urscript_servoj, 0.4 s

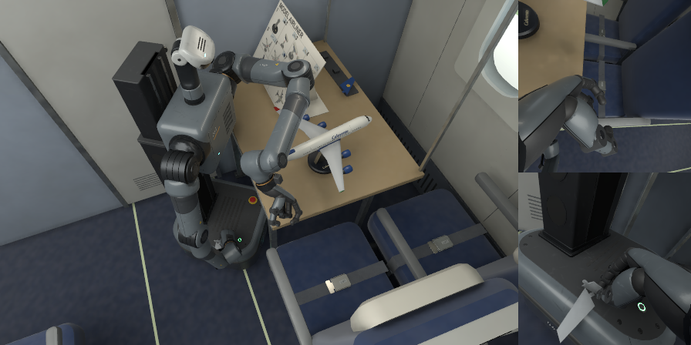R joints 4 26 -82 35 -53 45 44, 67 -154 276, -36 1 -93, -24 96 11, 0, tips 17 39 124, 24 54 124, 6 53 125, -14 43 56. L joints 106 14 -74 87 -107 74 -9, 420 -288 933, 18 -79 -59, -57 -57 59, 24, tips 18 -18 108, 26 -74 109, 6 -44 75, -13 -40 67. Torso joints 495. Base. Camera 530 -736 1939, -20 51 -84, 96 27 -6
servoj([0.0612, 0.4540, -1.4363, 0.6192, -0.9259, 0.7869, 0.7744]) # right
rq_move(255) # right
set_thumb([0.017, 0.039, 0.124]) # right
set_index([0.024, 0.054, 0.124]) # right
set_middle([0.006, 0.053, 0.125]) # right
set_ring([-0.014, 0.043, 0.056]) # right
servoj([1.8564, 0.2423, -1.2865, 1.5147, -1.8674, 1.2969, -0.1597]) # left
rq_move(190) # left
set_thumb([0.018, -0.018, 0.108]) # left
set_index([0.026, -0.074, 0.109]) # left
set_middle([0.006, -0.044, 0.075]) # left
set_ring([-0.013, -0.040, 0.067]) # left
set_torso([0.495])
set_base([0.000, 0.000, 0.0000])

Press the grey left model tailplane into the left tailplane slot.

servoj([0.0579, 0.4576, -1.4293, 0.6166, -0.9195, 0.7905, 0.7685]) # right
set_thumb([0.018, 0.056, 0.117]) # right
set_index([0.023, 0.043, 0.119]) # right
set_middle([0.006, 0.046, 0.122]) # right
rq_move(189) # left
set_thumb([0.018, -0.017, 0.108]) # left
set_index([0.027, -0.074, 0.109]) # left
set_middle([0.006, -0.044, 0.074]) # left
set_base([0.000, 0.000, 0.0002])
